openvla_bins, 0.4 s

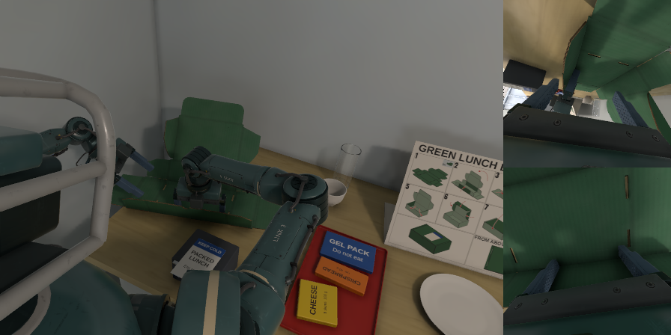R -146 128 982, -8 68 73, 99 11 0, 110. L -300 33 955, 66 60 45, 3 -63 78, 100. Base. Camera 719, 9 -80 -59

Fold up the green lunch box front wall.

137 149 101 128 121 125 255 111 122 148 123 114 114 241 128 128 128
